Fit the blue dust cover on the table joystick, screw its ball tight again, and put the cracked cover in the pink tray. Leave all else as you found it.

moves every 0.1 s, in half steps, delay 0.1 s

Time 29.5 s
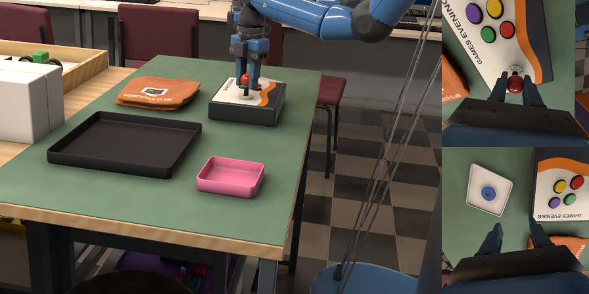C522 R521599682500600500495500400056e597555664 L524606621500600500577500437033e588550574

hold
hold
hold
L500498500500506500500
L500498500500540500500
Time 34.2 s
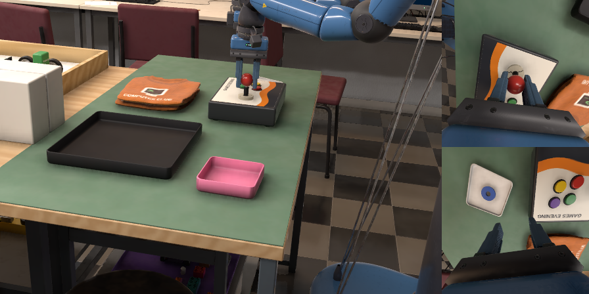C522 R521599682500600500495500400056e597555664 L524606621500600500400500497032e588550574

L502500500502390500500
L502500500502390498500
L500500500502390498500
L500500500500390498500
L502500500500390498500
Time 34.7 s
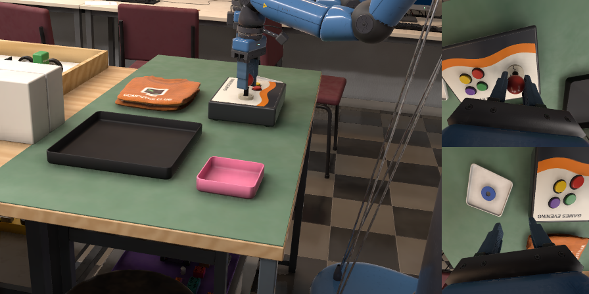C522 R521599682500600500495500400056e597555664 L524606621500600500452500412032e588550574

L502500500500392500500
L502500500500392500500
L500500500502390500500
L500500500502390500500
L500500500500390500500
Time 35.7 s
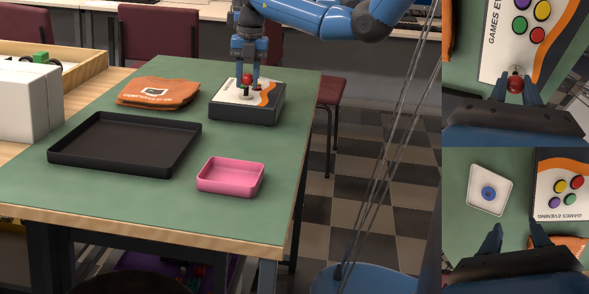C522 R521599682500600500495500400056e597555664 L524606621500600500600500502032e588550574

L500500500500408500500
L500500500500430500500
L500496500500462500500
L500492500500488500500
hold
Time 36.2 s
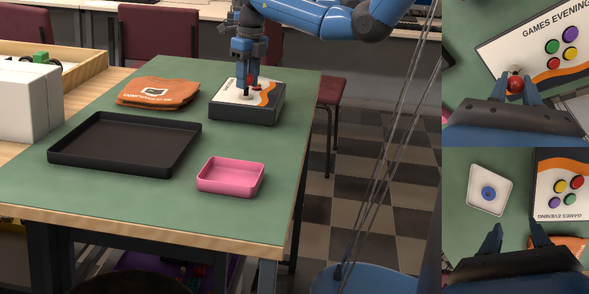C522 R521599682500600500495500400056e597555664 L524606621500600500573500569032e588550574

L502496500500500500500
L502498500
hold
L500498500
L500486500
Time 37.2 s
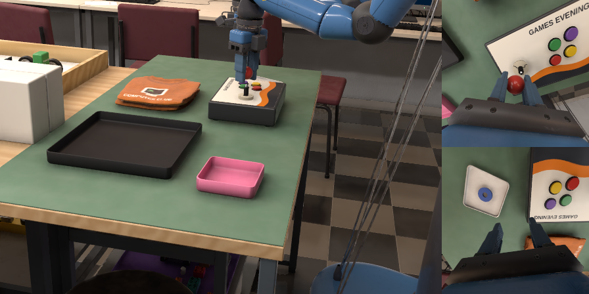C522 R521599678500600500495500400056e598555663 L522600616500600500572500569032e588551573

R505502412 L469498406
R504502404 L468500401
R504502402 L466500399
R504502402 L466500399
R504502402 L468500401
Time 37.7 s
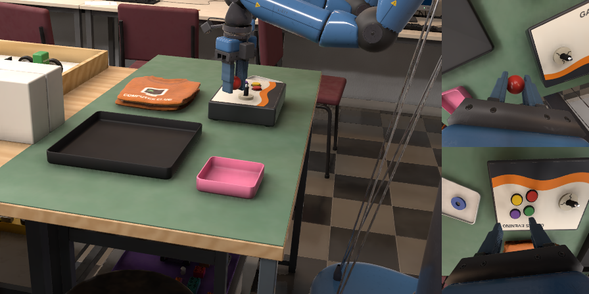C522 R522599652500600501495501400056e601556656 L513600589500600501572499569032e588553563

R504502402 L468498401
R506502404 L468498401
R505502410 L468500401
R503502428 L466500401
R502500450 L466498401
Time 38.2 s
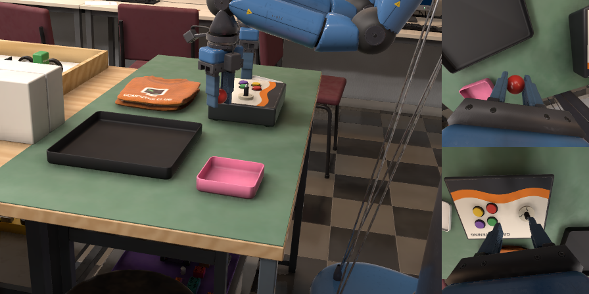C522 R524600627500600501495501400056e599556649 L504600562500600501572499569032e584552554

R501500472 L469498408
R501500488 L474498420
L481498443
L488498464
L496498483
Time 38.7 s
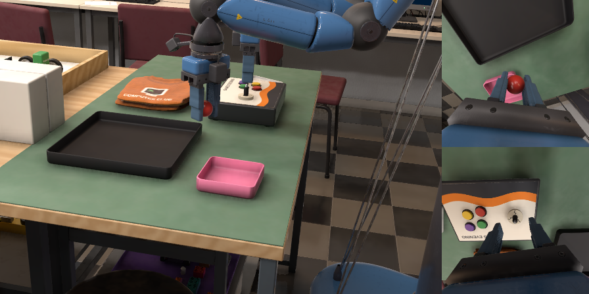C522 R524600621500600500495500400056e598555647 L497600541500600501572499569032e577548546

hold
hold
hold
L500500500
R500502500
R500512500
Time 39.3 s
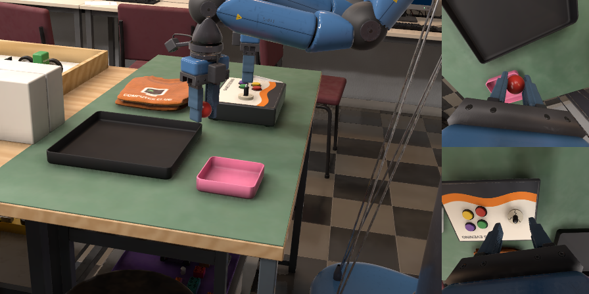C522 R524600621500600500495500400056e598555647 L497600539500600500572500569032e576548546

R500524500
R502540500
R500550500
R500544500
R500530500
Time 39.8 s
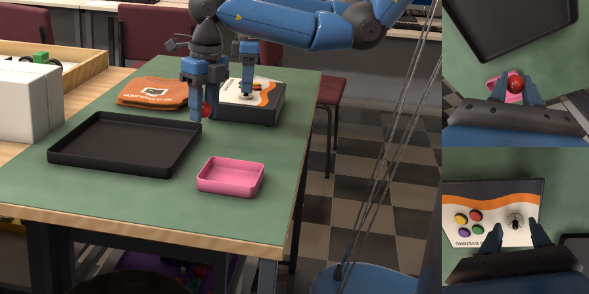C522 R524609621500600500495500400056e599555647 L497600539500600500572500569032e576548545

R500516500
hold
hold
R502498500500500500460
R502500500500500500460
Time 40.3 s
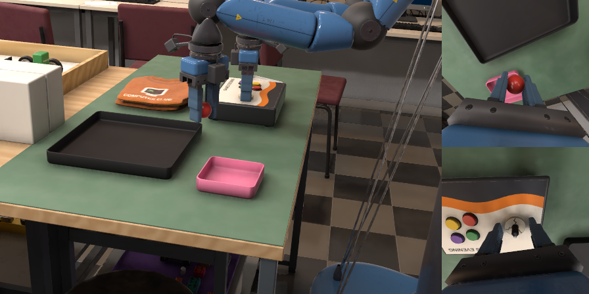C522 R524613621500600500495500400056e599556647 L497600539500600500572500569032e576548545

R500500500500500500460
R500500500500500500460
R500500500500500500490
R500500500500500500490
R500500500500500500490
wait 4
R500486500
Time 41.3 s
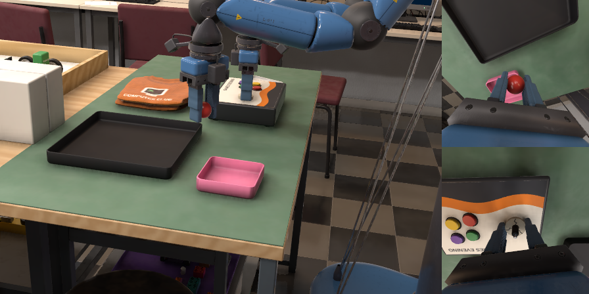C522 R524613621500600500495500400040e599556647 L497600539500600500572500569032e576548545

R500472500
R502452500
R500440498
R500450486
R500472470
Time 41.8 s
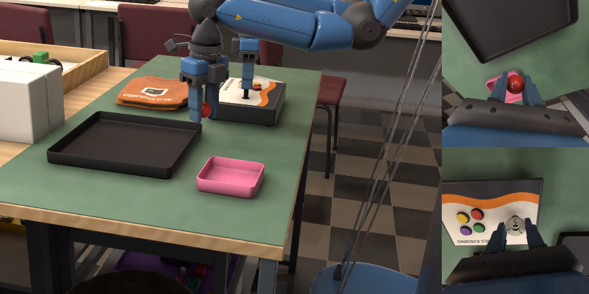C522 R524604621500600500495500400040e599555647 L497600539500600500572500569032e576548545

R497490443
R494502419
R494506405
R494510401
R495526411
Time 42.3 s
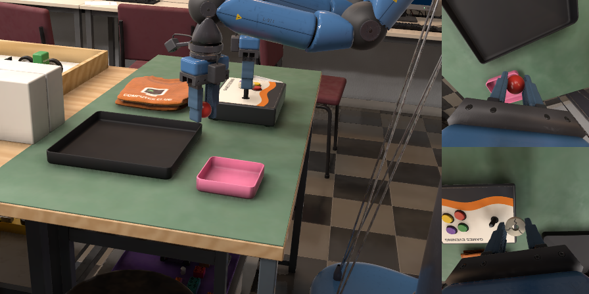C522 R523601604500600501495501400040e593552639 L497600539500600500572500569032e576548546

R497544427
R497568455
R498584482
R500580496
R500564500
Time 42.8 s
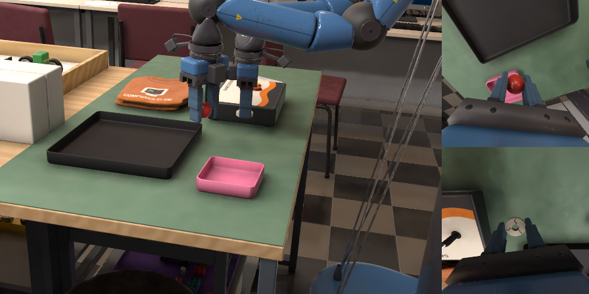C522 R522616587501600501495501400040e588547630 L497600539500600500572500569032e576548545

R502544502
R502528502500500500516
R500514502
hold
hold
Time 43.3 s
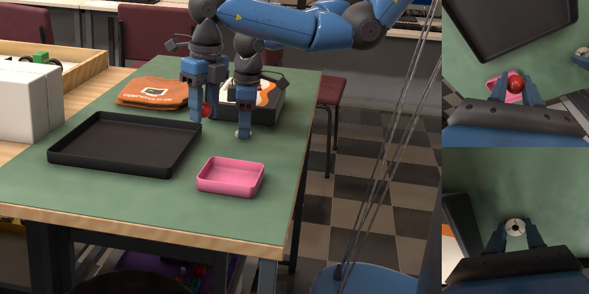C522 R522627587501600500495500400040e586545629 L497600539500600500572500569032e576548545

R502500500
hold
hold
hold
R500486500
R500468500
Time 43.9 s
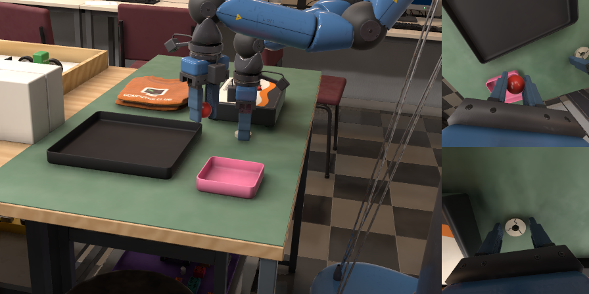C522 R522627587501600500495500400056e586545629 L497600539500600500572500569032e576548545

R500444500
R501422504
R504410517500500500500
R506412535
R510438564
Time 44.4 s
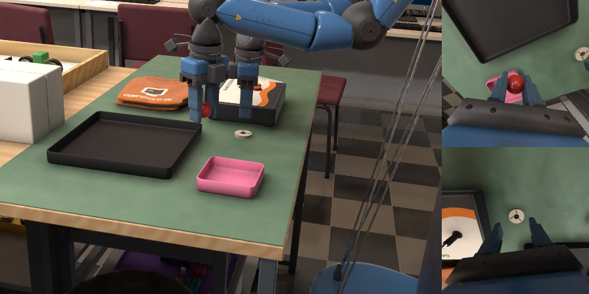C522 R522610589500600500495500400056e589548632 L497600539500600500572500569032e576548545

R513464588
R516486601
R515498605
R515504607
R517504607
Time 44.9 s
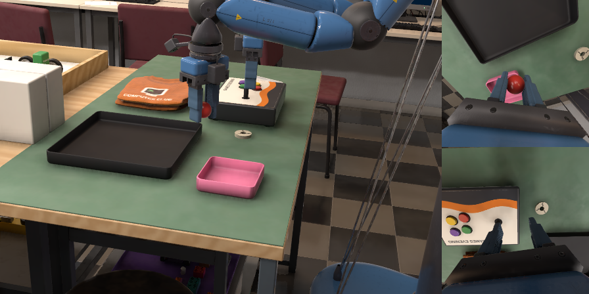C522 R525601612500600500495500400056e598555643 L497600539500600500572500569032e576548545

R517504607
R515502607
R515502605
R517504605
R517504607
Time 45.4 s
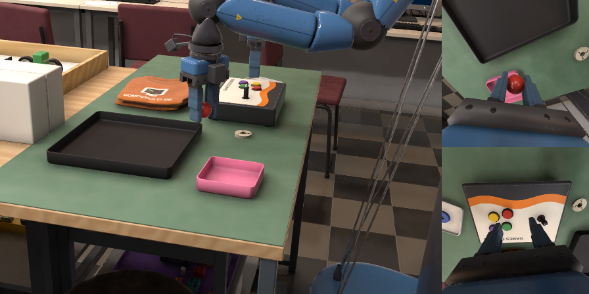C522 R530602641500600500495500400056e607558653 L497600539500600500572500569032e576548545

R515504605
R515504605
R515506605
R515514605
R514524602
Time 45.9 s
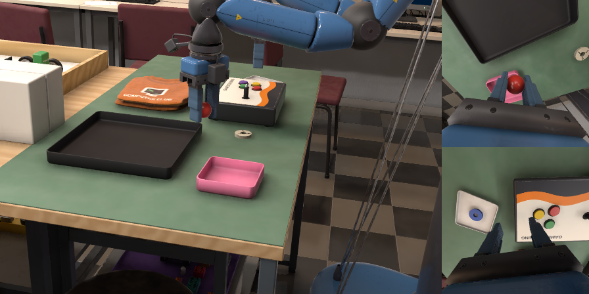C522 R534603670500600499495499400056e612559659 L497600539500600500572500569032e576548545

R514536598
R513542590
R511540572
R508534553
R502520531
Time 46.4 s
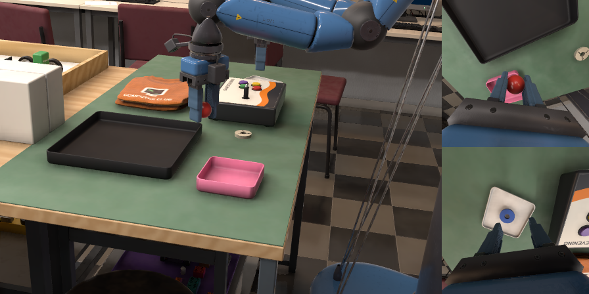C522 R538612695501600499495499400056e611559664 L497600539500600500572500569032e576548545

R501508512
hold
hold
hold
hold
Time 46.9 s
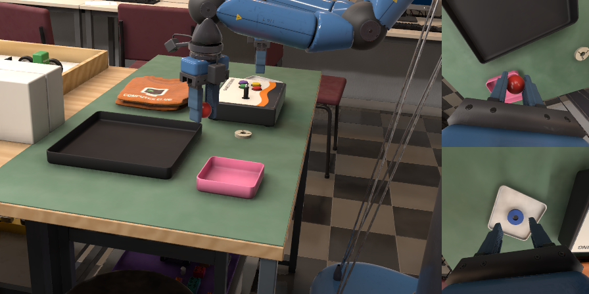C522 R538615699500600500495500400056e610559665 L497600539500600500572500569032e576548545

hold
R500510500
R502522498
R502536498
R502544500
R500538500
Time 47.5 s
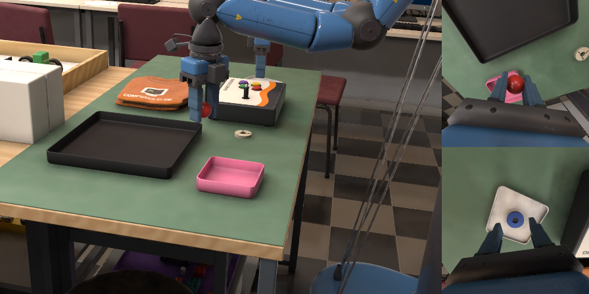C522 R538619699500600500495500400056e611559665 L497600539500600500572500569032e576548545

R500526500
R500514500
hold
hold
R502498500500500500460
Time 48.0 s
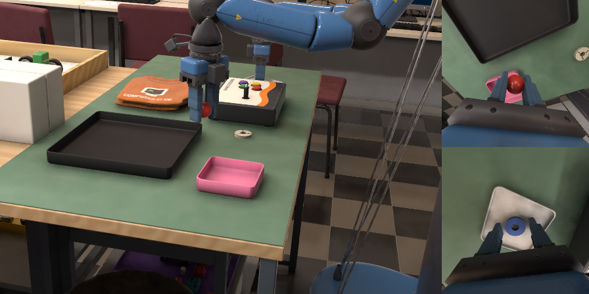C522 R538626699500600500495500400056e610559665 L497600539500600500572500569032e576548545

R502500500500500500460
R500500500500500500460
R500500500500500500460
R500500500500500500460
hold
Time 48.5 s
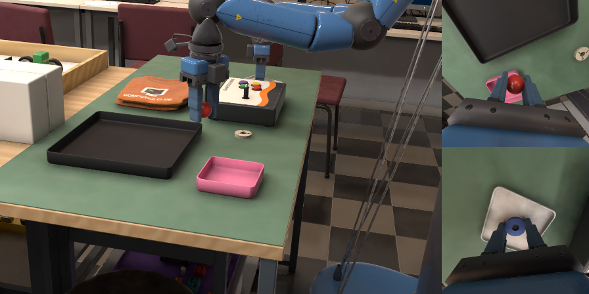C522 R538626699501600500495500400040e610559665 L497600539500600500572500569032e576548545

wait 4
R500486500
R500468498
R499446490
R496430479
R493430461
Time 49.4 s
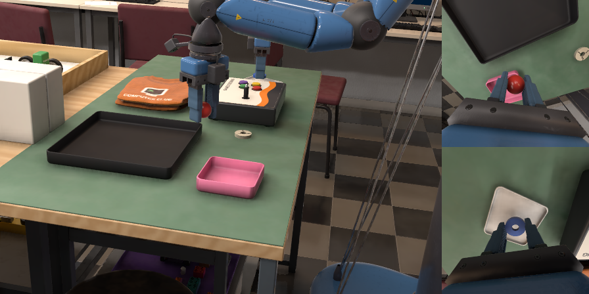C522 R538618697500600500495500400040e611559665 L497600539500600500572500569032e576548545

R489440442
R485448426
R483452413
R483462405
R483474405
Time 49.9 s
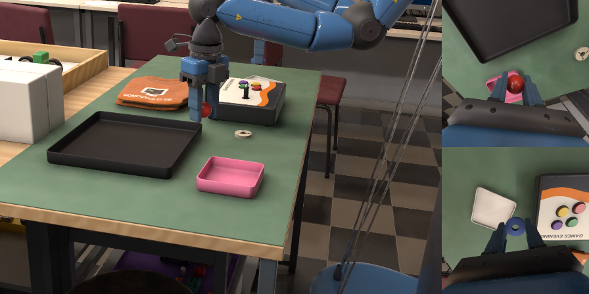C522 R534602678500600501495501400040e611559661 L497600539500600500572500569032e576548546

R484486417
R486494430
R485500428
R482500415
R482500405
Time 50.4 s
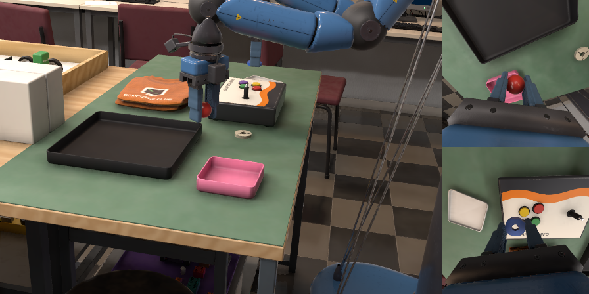C522 R530600656501600501494501400040e608559657 L497600539500600500572500569032e576548546

R480502397
R481502395
R482502399
R484500415
R488500438
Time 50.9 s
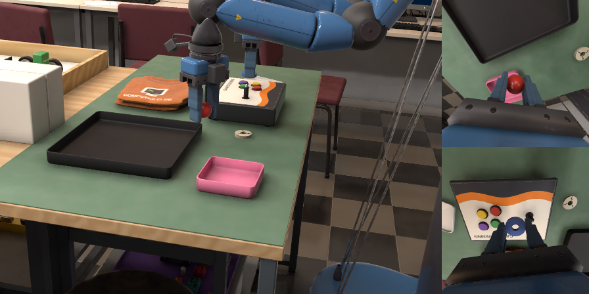C522 R525600628501600501495501400040e601556650 L497600539500600500572500569032e576548545

R494500465
R498500486
hold
hold
hold
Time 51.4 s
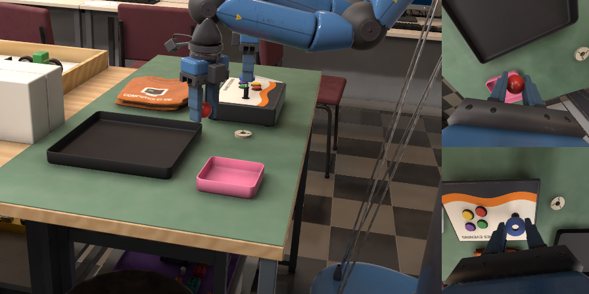C522 R524600621501600500495500400040e598555646 L497600539500600500572500569032e576548545

hold
hold
R500508500
R502518500
R502528500
R502534500
